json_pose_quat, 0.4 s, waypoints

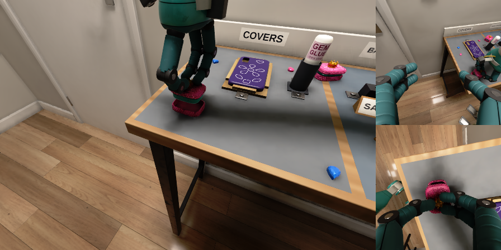R 429 -33 49, 1 1 -100, 80 -60 0, 6, tips 0 -13 130, 12 10 132, -12 10 131. L 518 194 249, 52 -56 -64, -73 -68 1, 75, tips 0 46 146, 12 -45 147, -12 -45 147. Base. Head -6 45. Camera 189 -8 193, 71 -7 -70, -10 -99 0
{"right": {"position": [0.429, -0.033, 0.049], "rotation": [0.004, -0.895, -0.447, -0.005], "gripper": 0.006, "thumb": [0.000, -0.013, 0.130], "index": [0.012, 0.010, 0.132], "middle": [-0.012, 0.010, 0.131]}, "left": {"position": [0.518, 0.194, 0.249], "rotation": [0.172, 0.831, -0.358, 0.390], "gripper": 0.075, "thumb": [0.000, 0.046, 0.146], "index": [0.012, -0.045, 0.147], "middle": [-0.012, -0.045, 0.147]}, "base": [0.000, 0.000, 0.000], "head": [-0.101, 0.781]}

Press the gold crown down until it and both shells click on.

{"right": {"position": [0.429, -0.033, 0.036], "gripper": 0.000, "thumb": [0.000, -0.011, 0.129], "index": [0.012, 0.006, 0.130], "middle": [-0.012, 0.008, 0.129]}, "left": {"index": [0.012, -0.046, 0.147], "middle": [-0.012, -0.046, 0.147]}, "head": [-0.099, 0.780]}
